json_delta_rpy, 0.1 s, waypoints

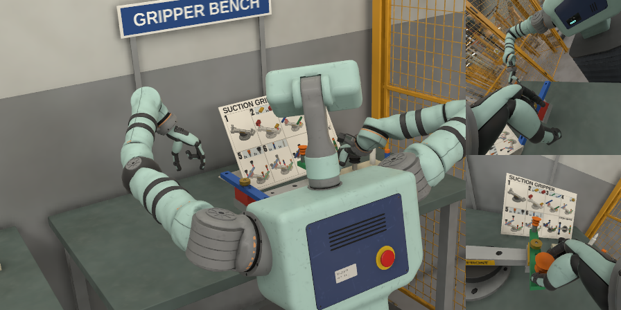R 492 -364 134, 25 42 -87, 87 -50 1, 10, tips 14 26 104, 18 48 105, 3 50 106. L 570 58 234, 0 0 -100, 51 86 0, 31, tips 13 -9 104, 13 -70 105, 6 -37 62. Base. Camera -849 682 845, 83 -44 -36, -49 -87 -7

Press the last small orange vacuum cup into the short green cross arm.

{"right": {"position": {"x": 0.1, "y": -0.5, "z": 0.6}, "rotation": {"roll": 0.3, "pitch": -0.3, "yaw": 0.0}, "grip": 0.04, "thumb": {"thumb_x": 0.0, "thumb_y": 2.2, "thumb_z": -1.0}, "index": {"index_x": 0.1, "index_y": -1.1, "index_z": -0.6}, "middle": {"middle_x": 0.3, "middle_y": -0.5, "middle_z": -0.5}}, "left": {"position": {"x": -0.5, "y": 0.0, "z": -0.1}, "rotation": {"roll": 0.1, "pitch": 0.2, "yaw": 0.5}, "grip": 0.40, "thumb": {"thumb_x": 0.5, "thumb_y": 0.2, "thumb_z": 0.0}, "index": {"index_x": 0.1, "index_y": -0.4, "index_z": 0.2}, "middle": {"middle_x": 0.0, "middle_y": 0.0, "middle_z": 0.1}}, "base": {"forward": 0.1, "left": 0.6, "turn_left": 0.0}}
